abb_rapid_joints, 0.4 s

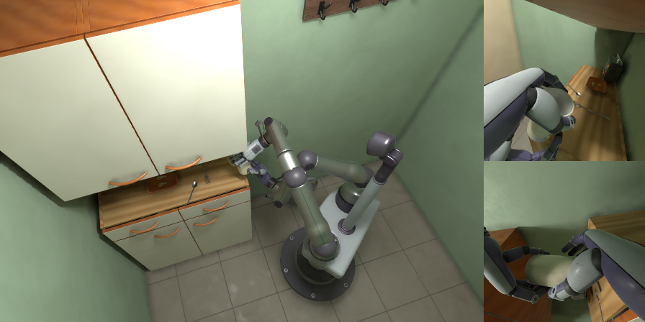R joints -45 66 110 37 -104 108, 542 76 1022, 62 46 64, 75 -58 -32, 85, tips 17 3 138, 27 103 139, 6 104 138, -17 106 134. L joints -37 45 63 106 -92 -29, 599 81 1080, 67 13 -73, 10 -99 -9, 53, tips 17 -24 136, 26 -93 138, 5 -94 137, -16 -100 134. Camera 32 741 2414, 33 -41 -85, -82 -58 -4
T_ROB_R: MoveAbsJ [-44.7,65.6,110.0,36.6,-103.6,108.5], vmax, fine, tool0;
T_ROB_R: g_MoveTo 84.7;
T_ROB_R: Set_thumb [16.7,2.5,138.0];
T_ROB_R: Set_index [27.2,103.0,138.7];
T_ROB_R: Set_middle [5.5,104.5,137.8];
T_ROB_R: Set_ring [-16.8,106.4,133.8];
T_ROB_L: MoveAbsJ [-36.5,45.2,62.6,106.2,-91.7,-29.4], vmax, fine, tool0;
T_ROB_L: g_MoveTo 53.0;
T_ROB_L: Set_thumb [16.9,-24.1,136.0];
T_ROB_L: Set_index [26.3,-93.3,137.8];
T_ROB_L: Set_middle [5.5,-94.0,137.4];
T_ROB_L: Set_ring [-16.2,-99.8,133.5];

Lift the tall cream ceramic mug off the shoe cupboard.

T_ROB_R: MoveAbsJ [-44.9,64.5,106.8,36.2,-100.1,105.8], vmax, fine, tool0;
T_ROB_R: g_MoveTo 91.2;
T_ROB_R: Set_thumb [16.8,-2.5,136.4];
T_ROB_R: Set_index [27.1,105.0,138.1];
T_ROB_R: Set_middle [5.5,105.4,137.8];
T_ROB_R: Set_ring [-17.1,106.6,133.9];
T_ROB_L: MoveAbsJ [-36.6,45.2,62.4,106.3,-91.8,-29.7], vmax, fine, tool0;
T_ROB_L: g_MoveTo 38.1;
T_ROB_L: Set_thumb [16.9,-45.1,131.0];
T_ROB_L: Set_index [26.3,-83.3,137.8];
T_ROB_L: Set_middle [5.5,-87.2,136.5];
T_ROB_L: Set_ring [-16.3,-96.4,133.6];
